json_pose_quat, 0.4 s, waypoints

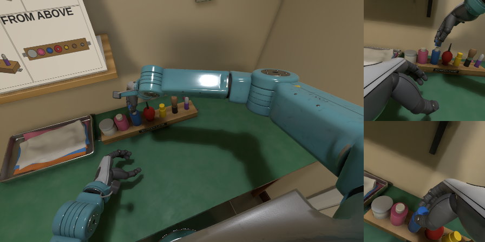R 592 5 900, 1 36 -93, 100 -4 0, 18, tips 14 30 124, 21 62 125, 4 65 125. L 408 49 834, 24 -70 -67, -95 -32 0, 52, tips 15 -14 124, 21 -81 126, 4 -80 125. Base. Head -20 53. Camera 135 -26 1365, 57 -21 -80, -34 -94 0
{"right": {"position": [0.592, 0.005, 0.900], "rotation": [0.128, -0.708, -0.682, -0.133], "gripper": 0.018, "thumb": [0.014, 0.030, 0.124], "index": [0.021, 0.062, 0.125], "middle": [0.004, 0.065, 0.125]}, "left": {"position": [0.408, 0.049, 0.834], "rotation": [0.236, 0.743, -0.532, 0.331], "gripper": 0.052, "thumb": [0.015, -0.014, 0.124], "index": [0.021, -0.081, 0.126], "middle": [0.004, -0.080, 0.125]}, "base": [0.000, 0.000, 0.000], "head": [-0.351, 0.920]}

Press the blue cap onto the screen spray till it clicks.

{"right": {"position": [0.599, 0.004, 0.894], "rotation": [0.127, -0.709, -0.681, -0.133], "gripper": 0.004, "thumb": [0.015, 0.040, 0.121], "index": [0.021, 0.057, 0.124], "middle": [0.005, 0.058, 0.123]}, "left": {"gripper": 0.053, "thumb": [0.015, -0.013, 0.124]}, "head": [-0.338, 0.922]}
